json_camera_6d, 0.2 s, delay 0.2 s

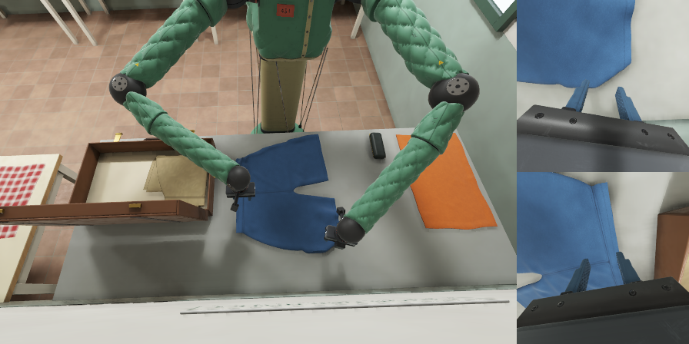R -67 112 1028, 2 43 90, -100 4 0, 48. L 306 277 973, 2 43 90, 97 21 -13, 49. Base. Camera 1894, -2 -43 -90
{"right": {"position": [-0.067, 0.112, 1.028], "rotation": [0.035, 0.901, -0.432, -0.999, 0.041, 0.004], "gripper": 0.048}, "left": {"position": [0.306, 0.277, 0.973], "rotation": [0.248, -0.876, 0.413, 0.969, 0.214, -0.126], "gripper": 0.049}, "base": [0.000, 0.000, 0.000]}

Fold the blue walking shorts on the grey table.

{"right": {"position": [-0.067, 0.184, 1.019], "rotation": [0.035, 0.898, -0.438, -0.999, 0.043, 0.008], "gripper": 0.045}, "left": {"position": [0.318, 0.281, 0.996], "rotation": [0.409, -0.826, 0.387, 0.912, 0.363, -0.190], "gripper": 0.046}, "base": [0.000, 0.000, 0.000]}
